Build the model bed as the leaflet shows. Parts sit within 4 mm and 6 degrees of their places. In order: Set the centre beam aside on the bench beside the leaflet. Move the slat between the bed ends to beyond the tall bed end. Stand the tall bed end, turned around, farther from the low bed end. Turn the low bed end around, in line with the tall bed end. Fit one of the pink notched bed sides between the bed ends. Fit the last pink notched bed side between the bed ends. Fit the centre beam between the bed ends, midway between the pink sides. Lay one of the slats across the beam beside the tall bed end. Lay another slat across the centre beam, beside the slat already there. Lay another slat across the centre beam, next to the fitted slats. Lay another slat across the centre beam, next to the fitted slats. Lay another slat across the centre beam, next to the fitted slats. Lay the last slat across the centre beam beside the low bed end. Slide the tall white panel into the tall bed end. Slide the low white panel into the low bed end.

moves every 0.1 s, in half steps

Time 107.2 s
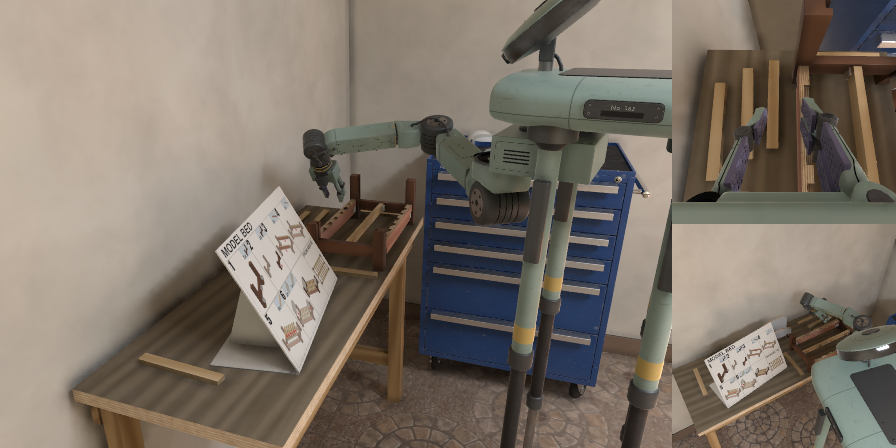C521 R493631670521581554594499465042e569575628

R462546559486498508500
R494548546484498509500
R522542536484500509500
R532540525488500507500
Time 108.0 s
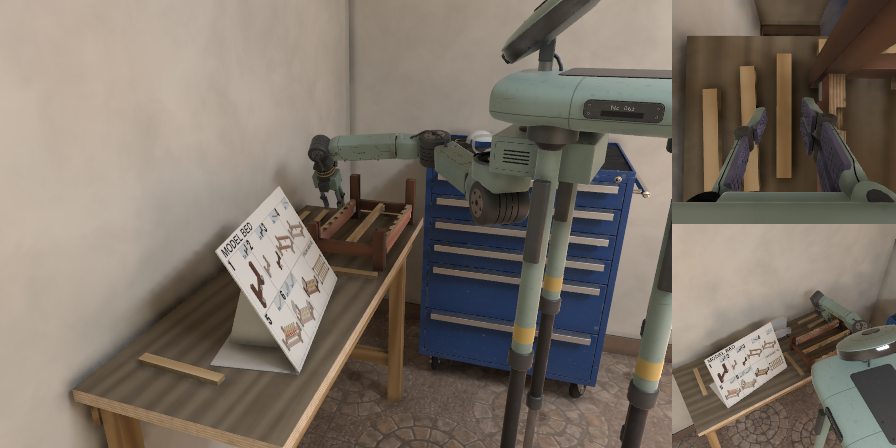C521 R494645682515590541594500465042e570585630

R500500500
R500502500
R501520502
R502540504
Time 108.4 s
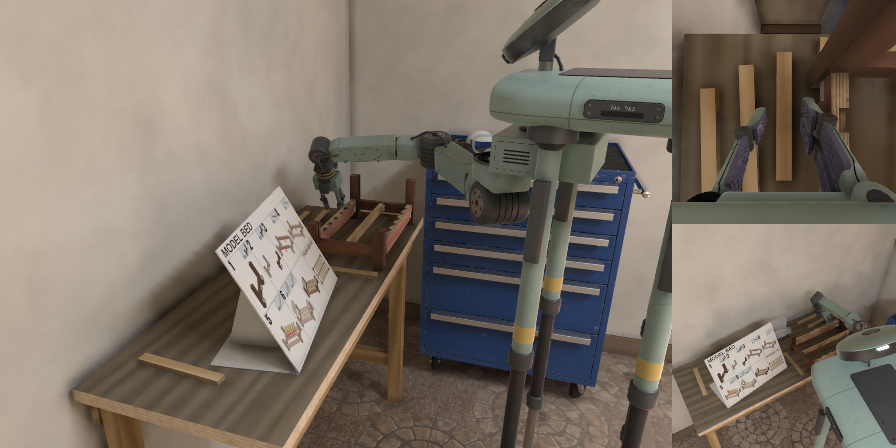C521 R494647683515590541594500465042e571586630

R502548506
R502544506
R502526504
hold
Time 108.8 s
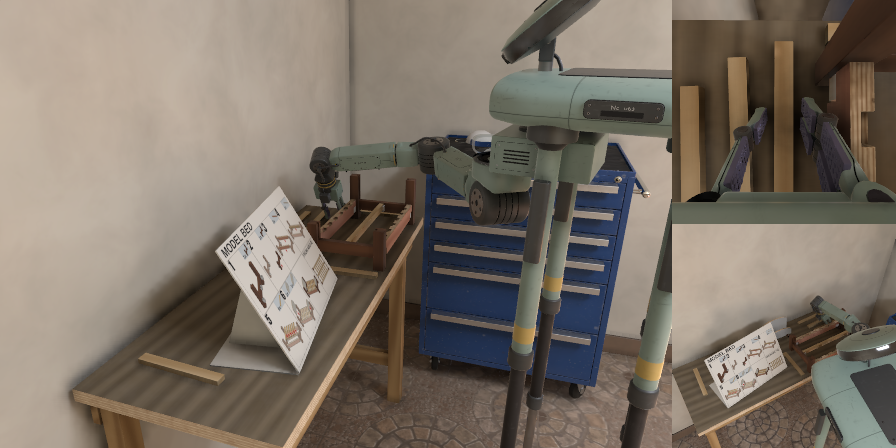C521 R494655683515590541594500465042e570590630

hold
R500500500500500500460
R500500500500500500460
R500500500500500500460
